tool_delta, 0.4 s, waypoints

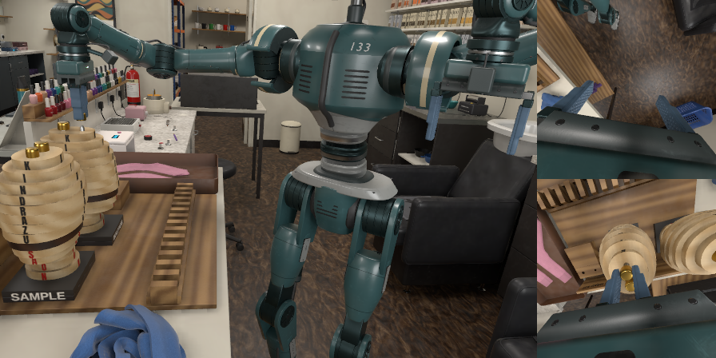R -433 193 923, 0 100 0, 11 0 -99, 21. L 335 134 619, 0 100 0, 83 0 -56, 110. Base. Camera 1324, 2 34 94, 100 -6 0

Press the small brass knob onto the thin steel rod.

R500500511500500500481 L500500500 B500500500
